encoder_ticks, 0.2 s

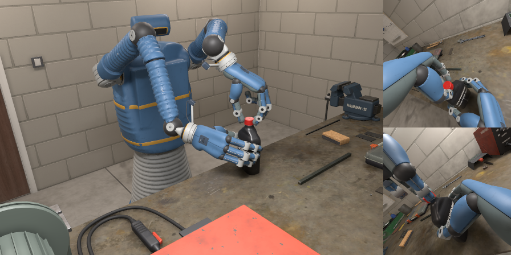R joints 125 -6 -2 98 -40 55 100, 851 -48 1021, 27 90 -34, 96 -28 0, 110, tips 27 8 198, 36 143 200, 6 143 199, -22 142 193. L joints 122 -13 49 46 -72 -80 86, 852 -44 1132, 0 1 -100, -79 -61 0, 30, tips 27 -47 197, 41 -104 199, 10 -102 198, -18 -65 103. Torso joints 227. Camera 1693 -902 1594, -76 53 -38, 59 81 -5
3471,1980,2020,3158,1596,2673,3183,110,27,8,198,36,143,200,6,143,199,-22,142,193,3438,1898,2605,2567,1230,1139,3030,30,27,-47,197,41,-104,199,10,-102,198,-18,-65,103,227

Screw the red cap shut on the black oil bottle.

3473,1980,2020,3160,1597,2675,3182,95,29,35,197,37,129,200,7,134,198,-22,138,193,3472,1993,2641,2715,1191,1286,2903,14,29,-72,190,40,-92,196,11,-91,195,-18,-65,98,227
